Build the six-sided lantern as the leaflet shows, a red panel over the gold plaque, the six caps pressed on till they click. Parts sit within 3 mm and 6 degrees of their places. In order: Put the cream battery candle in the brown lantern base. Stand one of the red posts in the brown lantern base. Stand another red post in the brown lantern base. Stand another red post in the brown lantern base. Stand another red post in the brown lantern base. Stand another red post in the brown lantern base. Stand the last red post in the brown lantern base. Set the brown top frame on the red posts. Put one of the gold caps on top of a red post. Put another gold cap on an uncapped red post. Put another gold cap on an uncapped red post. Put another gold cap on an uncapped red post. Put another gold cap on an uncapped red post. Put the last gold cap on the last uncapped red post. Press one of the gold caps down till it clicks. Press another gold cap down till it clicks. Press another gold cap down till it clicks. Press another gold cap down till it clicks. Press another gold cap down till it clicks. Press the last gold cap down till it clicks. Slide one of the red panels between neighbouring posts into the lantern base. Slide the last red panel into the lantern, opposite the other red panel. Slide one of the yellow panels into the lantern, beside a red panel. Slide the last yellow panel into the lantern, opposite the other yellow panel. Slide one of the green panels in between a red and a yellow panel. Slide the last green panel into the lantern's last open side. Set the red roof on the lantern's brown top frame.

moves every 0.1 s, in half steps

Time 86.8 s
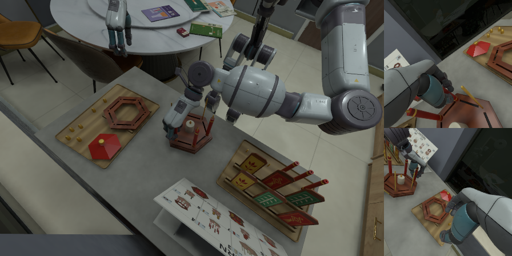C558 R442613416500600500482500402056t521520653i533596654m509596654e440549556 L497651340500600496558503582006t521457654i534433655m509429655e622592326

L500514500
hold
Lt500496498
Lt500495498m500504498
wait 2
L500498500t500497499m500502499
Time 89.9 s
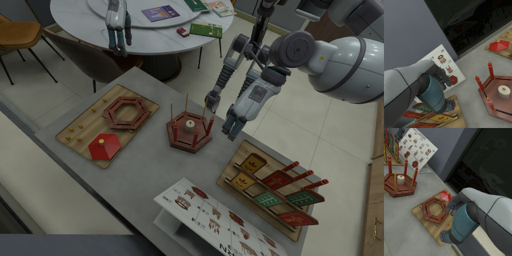C558 R442613416500600500482500402056t521520653i533596654m509596654e440549556 L549615325500600497557503582040t522473653i534412655m509412655e679568329

L612500466e621468558
L610504467e618466563
L610508467e613464570
L610514467502498501500e605464576
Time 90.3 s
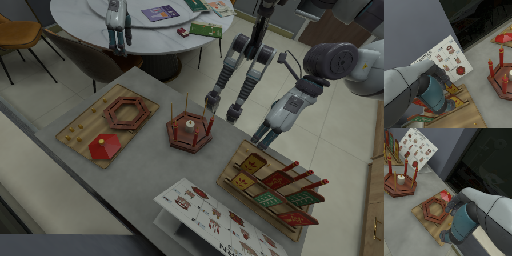C558 R442613416500600500482500402056t521520653i533596654m509596654e440549556 L571616319500600498558501582040t522473653i534412655m509412655e703561342

L610518467
L609526469
L607532468502500501500
L602544471
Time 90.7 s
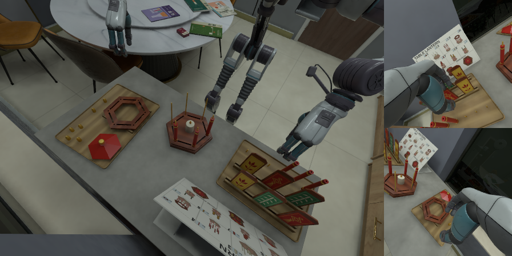C558 R442613416500600500482500402056t521520653i533596654m509596654e440548556 L593620313500600499558500582041t522473653i534412655m509412655e721553358

L596552470
L578558477
L557558482
L534548489
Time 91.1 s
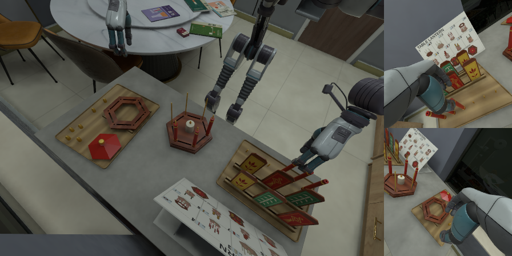C558 R442613416500600500482500402056t521520653i533596654m509596654e440548556 L609631308500600500558500582041t522473653i534412655m509412655e729548368

L519532494
L508514496
L503504499
hold
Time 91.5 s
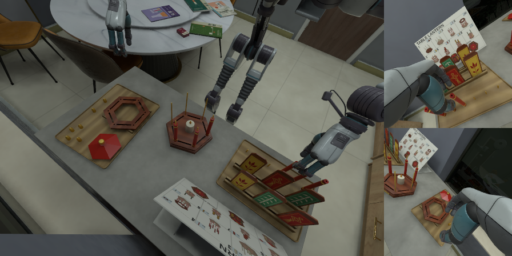C558 R442613416500600500482500402056t521520653i533596654m509596654e440548556 L611635307500600500558500582041t522473653i534412655m509412655e730547369

hold
L500508500t500496500i500503500m500504500
L500520500t500494500i500505500m500505500
L500540500m500505500
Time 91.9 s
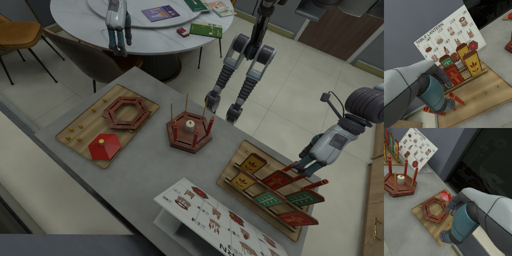C558 R442613416500600500482500402056t521520653i533596654m509596654e440548556 L611638307500600500558500582033t522469653i534415655m509416655e729548368

L500556500t500495500i500505500m500505500
L500568500t500495500i500505500m500505500
L500570500i500505500m500505500
L500564500t500495500i500505500m500506500
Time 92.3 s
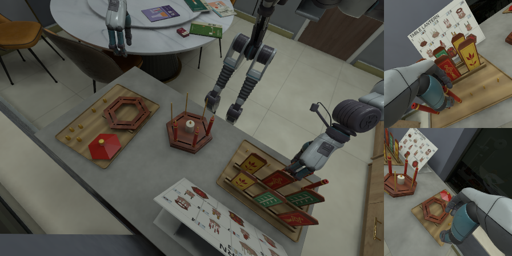C558 R442613416500600500482500402056t521520653i533596654m509596654e440548556 L611651307500600500558500582022t522463653i534421655m509422655e727551365

L499550502t500495500i500505500m500505500
L500534500t500495500i500505500m500506500
L502524501t499495500i500505500m500506500
L500514500t499495500i500505500m500506500
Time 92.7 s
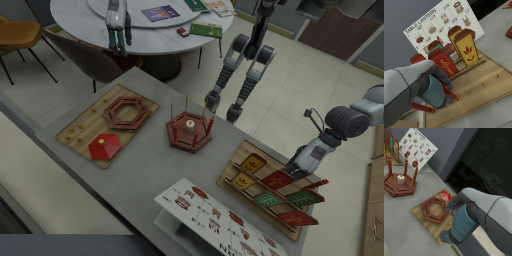C558 R442613416500600500482500402056t521520653i533596654m509596654e440548556 L611657307500600500558500582011t522458653i534426655m509428655e725554363

Lt500495500i500505500m500506500
Lt500500499i500501500m500506500
Lt501496499i499502499m500501499
Lt501493497i499503498m499501498
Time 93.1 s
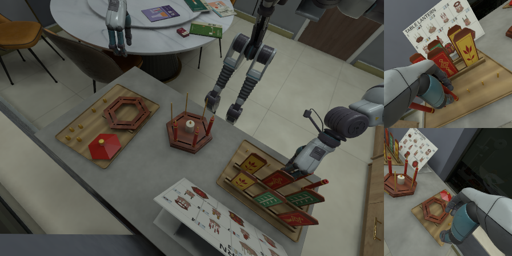C558 R442613416500600500482500402056t521520653i533596654m509596654e440548556 L611658307500600500558500582007t521457654i534428655m509432655e725554363

Lt500493498i499502499m499499498
Lt500494499m500501500
L500494500i499503500m500502500
L500484500t501496499i500504499
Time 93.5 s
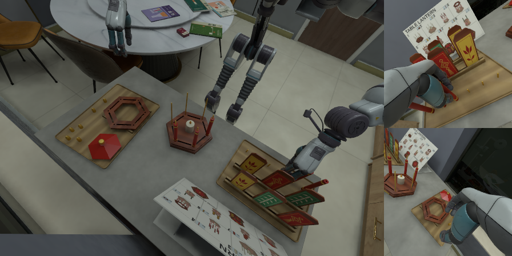C558 R442613416500600500482500402056t521520653i533596654m509596654e440548556 L611657307500600500558500582006t521455653i534427655m509431655e725554363

L500464500
L499440502
L499422502
Re498500499 L497414501e517482523
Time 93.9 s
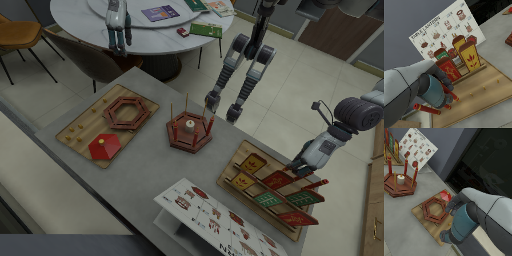C558 R442613416500600500482500402056t521520653i533596654m509596654e440548556 L611645307500600500558500582005t521456653i534429655m509432655e728550366

L482418508
L460426517t501495499i499503499
L434434530m500502499
L417446536t501494499
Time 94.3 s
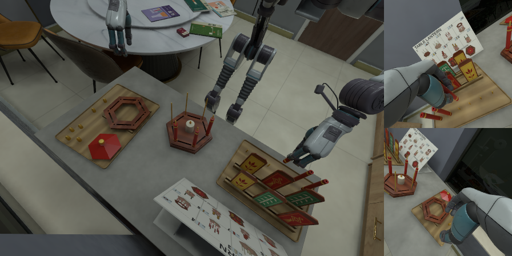C558 R442613416500600500482500402056t521520653i533596654m509596654e440548556 L604632311500600500558500582005t521456653i534429655m509432655e727550365

L407448541500500500500
L403454546
L403458550
L403462550e426532429
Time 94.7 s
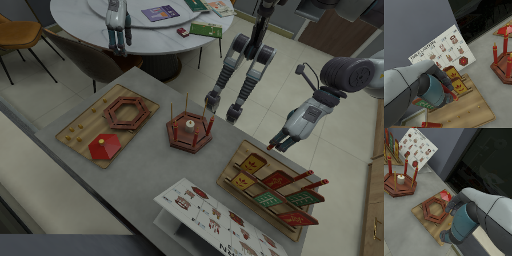C558 R442613416500600500482500402056t521520653i533596654m509596654e440548556 L583622321499600500557501582005t521456653i534428655m509432655e716557353

L402464554499502502500e415528429
L400466553e405528428
L401470556
L403472557
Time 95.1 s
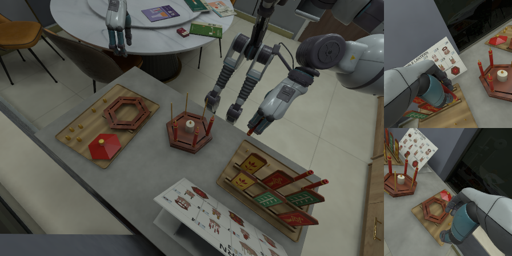C558 R442613416500600500482500402056t521520653i533596654m509596654e440548556 L564615331498600499558502582005t521456653i534428655m509432655e698563339

L404474561
L405476564498500499500e370524441
L406478568e366518446
L409482571e363516455
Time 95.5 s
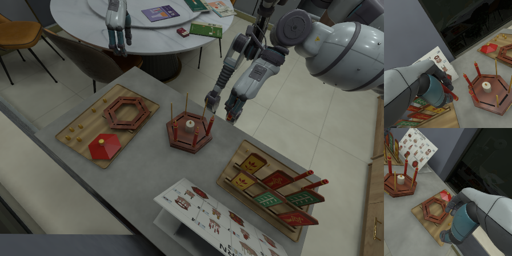C558 R442613416500600500482500402056t521520653i533596654m509596654e440548556 L545610344498600499557502582005t521456653i534428655m509432655e673568327

L415488578e362520465
L419492584e361520474
L435500585e373518482
L454508581
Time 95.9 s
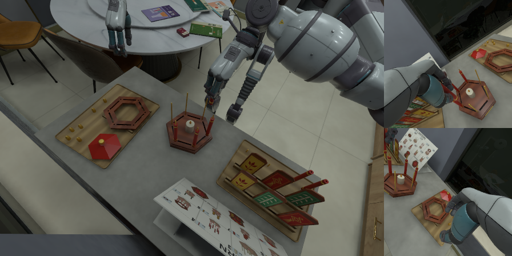C558 R442614416500600500482500402056t521520653i533596654m509596654e440548556 L530610360498600499557502582005t521456653i534428655m509432655e646572321

L476510566
L492508546
L502508524
hold
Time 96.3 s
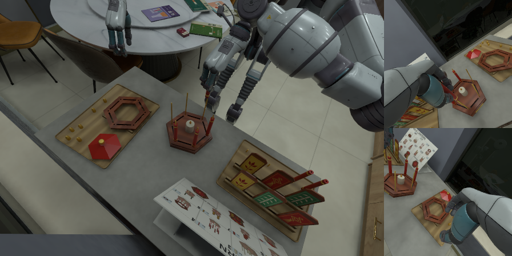C558 R442613416500600500482500402056t521520653i533596654m509596654e440548556 L528611368498600499557502582005t521456653i534428655m509432655e635575321

hold
L498500499
hold
hold
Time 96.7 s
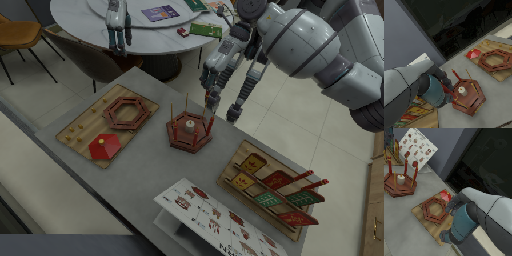C558 R442613416500600500482500402056t521520653i533596654m509596654e440548556 L528611368498600499557502582005t521456653i534428655m509432655e635575321

hold
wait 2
L500500500497500501500t502494499i499504499
hold
hold
